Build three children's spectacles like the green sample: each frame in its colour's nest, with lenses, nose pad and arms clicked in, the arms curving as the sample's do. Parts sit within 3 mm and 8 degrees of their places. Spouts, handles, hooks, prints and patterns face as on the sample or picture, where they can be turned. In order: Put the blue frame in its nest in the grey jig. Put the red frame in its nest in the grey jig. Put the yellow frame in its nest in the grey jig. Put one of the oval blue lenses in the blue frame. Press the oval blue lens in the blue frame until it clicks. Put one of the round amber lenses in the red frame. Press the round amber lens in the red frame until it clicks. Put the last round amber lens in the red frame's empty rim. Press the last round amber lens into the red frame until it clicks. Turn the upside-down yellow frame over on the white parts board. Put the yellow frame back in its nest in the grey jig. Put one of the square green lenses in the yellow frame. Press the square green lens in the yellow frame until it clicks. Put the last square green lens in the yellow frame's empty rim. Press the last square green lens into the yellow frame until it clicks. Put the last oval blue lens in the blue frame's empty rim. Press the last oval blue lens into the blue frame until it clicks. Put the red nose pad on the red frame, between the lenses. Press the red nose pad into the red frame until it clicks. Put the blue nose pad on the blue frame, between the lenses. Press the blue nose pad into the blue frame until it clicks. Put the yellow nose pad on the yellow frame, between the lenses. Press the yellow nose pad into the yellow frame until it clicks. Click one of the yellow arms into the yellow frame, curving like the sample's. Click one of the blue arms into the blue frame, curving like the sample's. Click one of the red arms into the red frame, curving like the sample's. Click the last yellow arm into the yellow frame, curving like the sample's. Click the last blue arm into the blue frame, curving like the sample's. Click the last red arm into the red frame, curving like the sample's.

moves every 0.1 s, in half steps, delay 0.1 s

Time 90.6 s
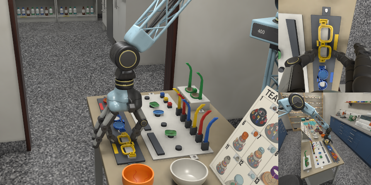C524 R490648497501600491403499477041t500467676i530600675m500531678r470596676e569504539

Rt500496500m500502500
Rm500501500
Rt500497500
Rt500498500
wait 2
R500490500e506494494
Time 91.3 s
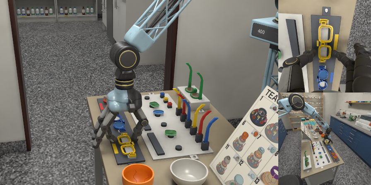C524 R490648497501600491403499477048t500462675i530600675m500533678r470596676e569504539

R502478500t500501500
R506472502500496500500i500509494m500501500r500511494
R514474506500488500500i500525482m500499500r500529481
R528482510502474500500t500504500m500498500
R546490514504458500500i500515489m500494499r500517488
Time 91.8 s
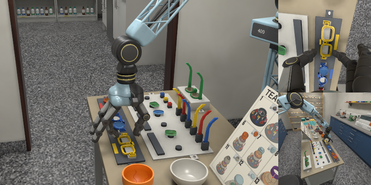C524 R493643498501600491405498468046t500463675i530619662m500533678r470619662e572498540

R560494518504446502500t500500501i500506495m500500501r500506495
R566496520504440502500t500502500m500499500r500502498
R568496522504440502500t500507499i500499501m500491498r500499501
R568498522504440502500t500501500i500500499m500499500r500500499
R568498522504438502500t500501500m500502500r500502498
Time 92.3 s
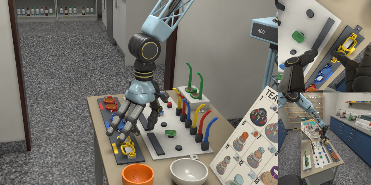C524 R510642503502600496434498425034t500469675i530624658m500526677r470622659e575486544

R568498522502438502500i500501499m500505501
R568498522502440502500i500505496r500505496
R566498522502442502500t500499500i500505496
R556500516502450502500r500502498
R546504514502460502500
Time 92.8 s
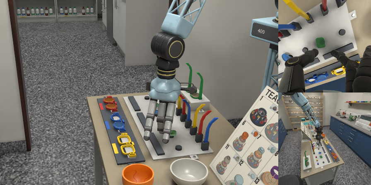C524 R527642509500600498482498402040t500467676i530625657m500531678r470625657e578477549

R528510508500476502500
R514514506500488500500
hold
hold
hold
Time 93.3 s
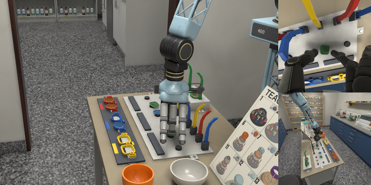C524 R531644510500600498494498400040t500467676i530624658m500531678r470625657e578476550

R500500500
hold
hold
hold
R500510500
R500522498
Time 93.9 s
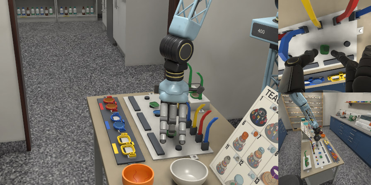C524 R531645510500600498494498400040t500467676i530624658m500531678r470625657e578477550

R500526498
R498520500
R500512502
hold
hold
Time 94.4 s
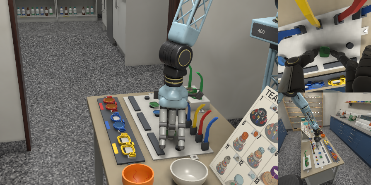C524 R530649510500600498494498400040t500467675i530624658m500531678r470625657e576480548

Rt500503500i500501499m500497500
Rt500504500m500496500
hold
Rt500504500m500496500
Rt500504500m500496500
Rt500501500m500498500
Rt500503499i500499500m500494498r500496504
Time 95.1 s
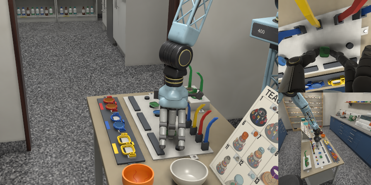C524 R531649510500600498494498400031t500471676i530623659m500526678r470625657e576480548

Rt500506498i500495504m500490497r500493506
Ri500492507m500490497r500493506
Rt500507498i500493505m500490497r500492506
Ri500495504r500492506
Ri500495503r500492506
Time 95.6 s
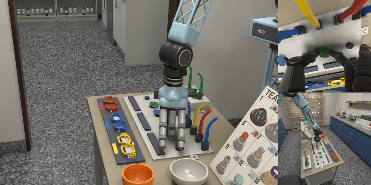C524 R531649510500600498494498400029t500472675i530612667m500525677r470615665e576480548

Ri500493504r500492505
R498496500i500495503m500490497r500492505
R496488498500504502500i500494504r500493504
R484482494500514502500i500493504r500492504
R468482488500530500500i500495502
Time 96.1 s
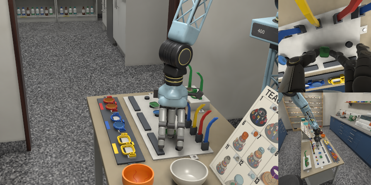C524 R530648510499600498492498400029t500472675i530605672m500524677r470605672e577480548

R450486484500546498500i500498501r500494503
R436490480500556500500i500498501r500494503
R430490478500560500500i500496502e504530466
R430490476500562500500i500497501e504534464
R430490476500564500500e500538468
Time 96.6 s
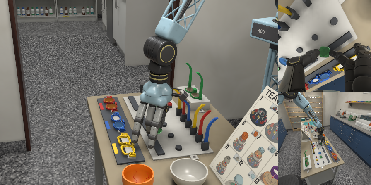C524 R513644504500600499444499417029t500472675i530597675m500524677r470595676e578486541

R428490478500564502500i500498500
R430490480500562502500
R432490478500560500500
R438494480500556500500
R446498484500548502500
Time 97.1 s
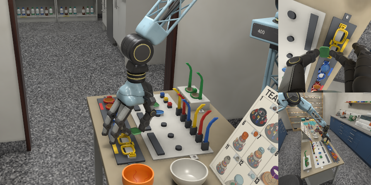C524 R496642498500600499408500460029t500472675i530595676m500524677r470595676e576497535

R462504488500534502500
R478508492500518502500
R492512498500508500500
R496506500498502502500
hold
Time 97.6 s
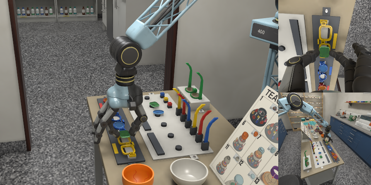C524 R490643496499600500403499477029t500472675i530595676m500524677r470595676e575503533

hold
hold
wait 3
R500506500500500498500
R500512502500500496500
R500514502
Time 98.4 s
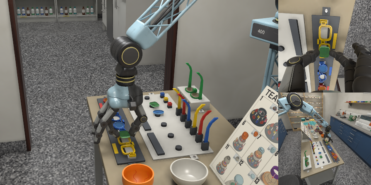C524 R490644496499600499403499476029t500472675i530595676m500524677r470595676e574503533

R500512502t500505499i500499501m500493498
R500508500t500502500i500499500m500497500
Rt500499500i500500499m500501500
R500502500i500501500
R500500500t500499500i500501500m500501500
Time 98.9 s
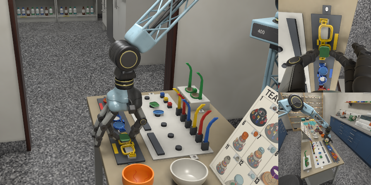C524 R490646497500600499403500476030t500471676i530594676m500525678r470595676e573505533

R500492500t500499500m500501500
R496484498t500498500m500502500
R482484496
R466490492i500503498m500502500r500504498
R460500490502500500500i500515492m500502500r500516491
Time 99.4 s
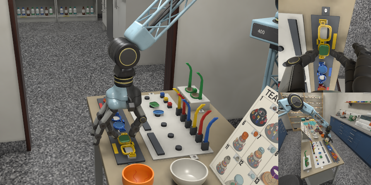C524 R489644496500600499403500476035t500469676i530595676m500527677r470595676e573505534

R464504490i500517491r500519489
R480512494i500521487r500519488
R492516498t500499500i500516489r500515489
R500520502i500511491r500511491
R500528500
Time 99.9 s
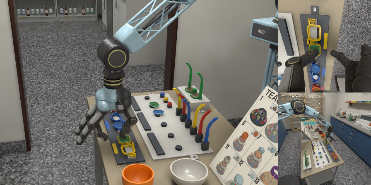C524 R482645494501600500403501476037t500469675i530618663m500529678r470617663e570513534

R500534500
R500538500t500499502r500501499
Rt500499502
Rt500499503
Rt500498503
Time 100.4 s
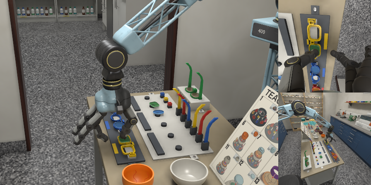C524 R482646494503600500403503476037t500469674i530623658m500529678r470623658e569515534

hold
Rt500498503
R502524502
R502508502t500498504
R504484506
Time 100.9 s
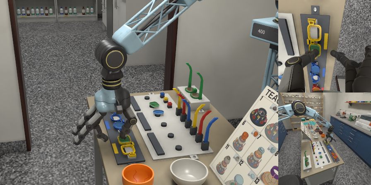C524 R482645494503600500403503476037t500469675i530623658m500529678r470623658e569515534

R508462516498498506500t500496503m500502501
R522452542498496504500t500498500
R538460570500494504500t500500498i500501499r500501500
R548480592500494502500
R552494598500494500500e514426534
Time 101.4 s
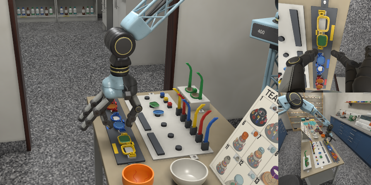C524 R488637507499600499404499473041t500467677i530624657m500531678r470625657e573495540

R554504604500492498500t500500499
R554508602502492500500
R554508604502492500500
R556508602500492498500r500500499
R554510602500492498500
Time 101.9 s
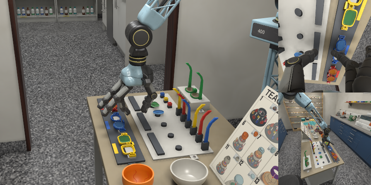C524 R502639534499600499406499466041t500467676i530624657m500531678r470624658e575480552

R554510602500492500500r500501499
R554508602500492500500
R554508600502494498500
R546510588502494498500
R538514570
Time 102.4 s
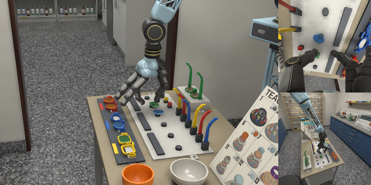C524 R515641558499600499408499460041t500467676i530624657m500531678r470625656e573472565

R524514546500496500500
R514516526
hold
hold
R500500500
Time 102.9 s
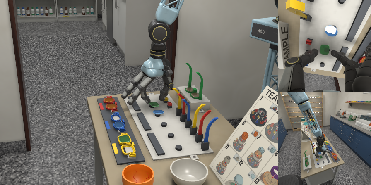C524 R519644567499600499409498458041t500467676i530624657m500531678r470625657e571471573

hold
hold
hold
hold
R498512500
R496522500
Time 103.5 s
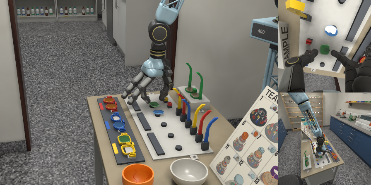C524 R519644567499600499409499458041t500467676i530624657m500531678r470625657e571471572

R498528500
R500522500
R500514500
hold
R500502500
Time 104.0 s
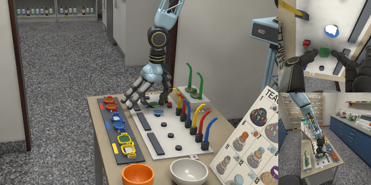C524 R519649567499600499409499458041t500466676i530624657m500531678r470625657e568475572

Rt500502500m500497500
Rt500505500m500494500
hold
Rt500505500m500495500
Rt500505500m500499500
Rt500502499i500499501m500495498r500498501
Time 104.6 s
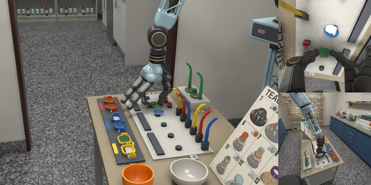C524 R519649567499600499409499458032t500471676i530624657m500526679r470625657e568475572

Rt500504499i500497503m500490497r500493506
Rt500506498i500493506m500486496r500493506
Ri500492506m500488496r500492506
Rt500507498i500492506m500488496r500492506
Rt500507498i500492506r500492506
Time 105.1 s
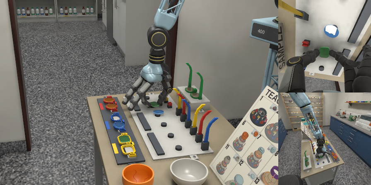C524 R518649567499600499409499458029t500472675i530617663m500524678r470616664e568475572

Ri500492505r500492505
Ri500492505r500492505
R500498500i500492505r500492505
R500490498i500492504r500492505
R498478490i500492504r500492505
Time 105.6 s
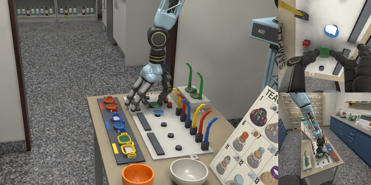C524 R519649567499600499409499458029t500472675i530605671m500524678r470604672e568475572

R490472462500502500500i500493504r500493504
R480472434500504500500
R472482410500506500500i500496503
R468490398500508500500i500496502e520522424
R466496392500508500500
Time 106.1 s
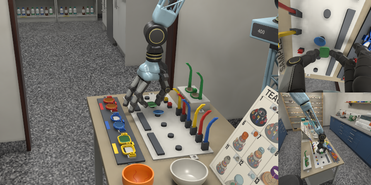C524 R514643552499600499408499461029t500472675i530597675m500524678r470597676e572473564

R466496390500506500500
R466498394500506500500
R466496394500506502500
R468498392500508502500
R468496392500508502500
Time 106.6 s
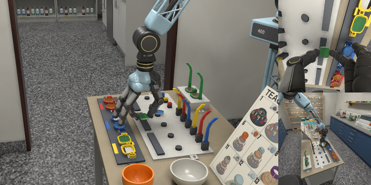C524 R505642521499600500405499468029t500472675i530595676m500524678r470597676e577485543

R466496394500506500500
R466496394498506502500
R466498394498506502500
R470498396498506502500
R472500410500506500500
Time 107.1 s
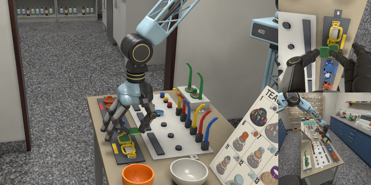C524 R498641496499600500404499473029t500472675i530595676m500524678r470597676e579496532

R478504428500506500500
R484510456
R492514478
R498508492498500502500
hold
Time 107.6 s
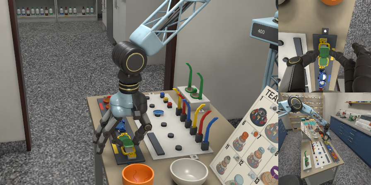C524 R493644482499600500403499476029t500472675i530595676m500524678r470597676e578508526

hold
R500500502
hold
hold
hold
R500506502500500498500
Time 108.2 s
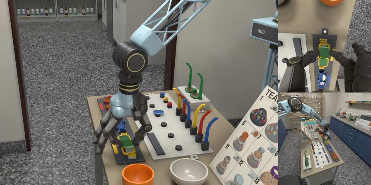C524 R493643482499600500403499476029t500472675i530595676m500524678r470597676e578508526

R500514504
R500516504
R500512502t500505499m500491498
R500508500t500502499m500497499
Rt500499500m500501500
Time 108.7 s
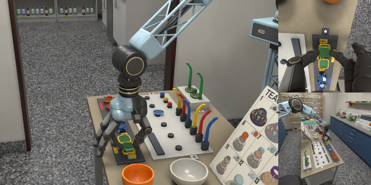C524 R494646482500600500403500476029t500472675i530595676m500524678r470597676e577510526

hold
R500502500t500499500m500501500
R500492500t500499500m500501500
R496486500t500497500m500502500
R482484496m500502500
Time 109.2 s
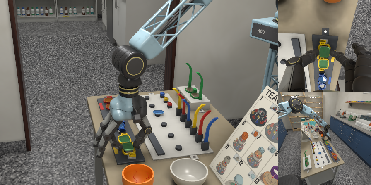C524 R493645482500600500403500476034t500470675i530595676m500527678r470597676e577510526

R466490492i500505497m500503500r500505497
R460498492i500516491r500516491
R464504492i500517491r500520487
R480510494i500521487r500519487
R494518498i500516489
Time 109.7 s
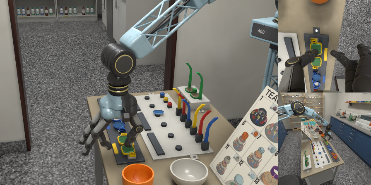C524 R485645480500600500403500476038t500468675i530612667m500530678r470615665e573517528

R500522500i500511491r500508493
R500530500t500500501
R500536500i500502498
R500542500t500500502
hold
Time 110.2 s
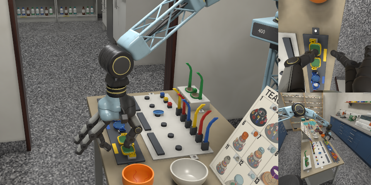C524 R485645480502600500403502476038t500468674i530624658m500530678r470623658e572520528

hold
R500528500t500500503
R500514500
R500498500
R504484504498498506500e516466492
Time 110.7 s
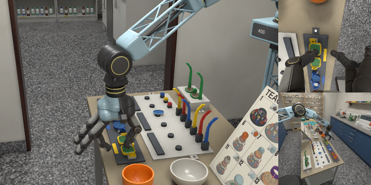C524 R485645480502600500403502476038t500468676i530624658m500530678r470623658e572520529

R512480518498488506500
R520480536498478504500t500500499r500501500
R530488558500468502500i500501499
R538496574500460500500
R544498580500456500500
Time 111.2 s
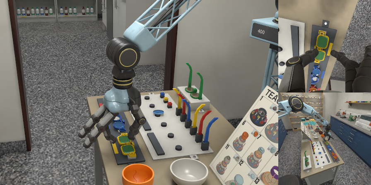C524 R490642489500600499409499459038t500468676i530624657m500530678r470625657e575508530

R546498580500454500500
R544500580500454500500r500500499
R544500580502454500500
R544498582502454498500r500501499
R544498580500454498500
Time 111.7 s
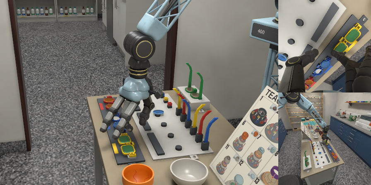C524 R501642510499600499434498425038t500468676i530625657m500530678r470624657e575490542

R542500580500454498500
R544500580500454500500
R544500580500454500500
R544500580500456500500
R542500580502456498500
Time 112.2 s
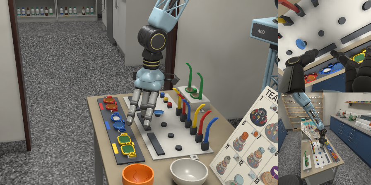C524 R514642533499600498475498403038t500468676i530625657m500530678r470625657e572476562

R542500576502456498500
R536502566500462498500
R530506554500470498500
R516512534500482500500
R510514516500492500500
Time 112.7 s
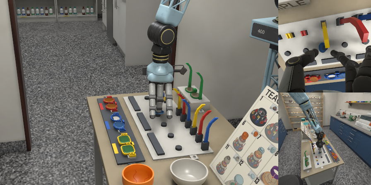C524 R522643549500600498505498400038t500468676i530625657m500530678r470625657e570471574

R504510506
hold
hold
hold
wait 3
R498512498500498500500
